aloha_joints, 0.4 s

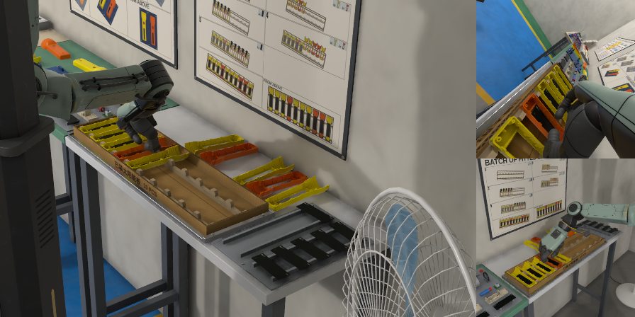R joints 21 -13 95 40 -63 -101, 449 -19 27, 29 -15 -94, 50 87 2, 12, tips 22 34 129, 24 77 131, 8 53 81, -13 49 72. Torso joints 829. Base. Camera -1048 -806 870, 83 31 -46, 36 -93 2
[0.374, -0.233, 1.659, 0.693, -1.098, -1.755, 0.10, 0.022, 0.034, 0.129, 0.024, 0.077, 0.131, 0.008, 0.053, 0.081, -0.013, 0.049, 0.072, 0.829, 0.000, 0.000, 0.000]

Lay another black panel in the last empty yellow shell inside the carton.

[0.375, -0.232, 1.659, 0.693, -1.098, -1.755, 0.14, 0.022, 0.031, 0.129, 0.023, 0.081, 0.131, 0.008, 0.053, 0.088, -0.013, 0.048, 0.079, 0.829, 0.000, 0.000, 0.000]
